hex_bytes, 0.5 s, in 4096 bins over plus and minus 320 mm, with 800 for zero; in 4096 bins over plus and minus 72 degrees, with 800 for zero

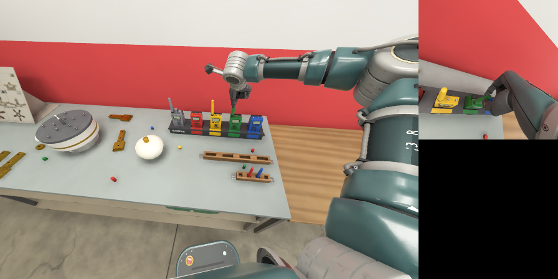R 113 380 526, -1 100 0, 45 1 89, 0, tips 14 35 124, 16 56 125, 7 45 63, -10 42 56, -22 41 51. Base. Head -9 50. Camera 1379, 0 77 64, 100 0 0

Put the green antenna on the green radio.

7FA7FE8007FD802DE3FFF800800800800800800800800800800800800800800800800800800800800
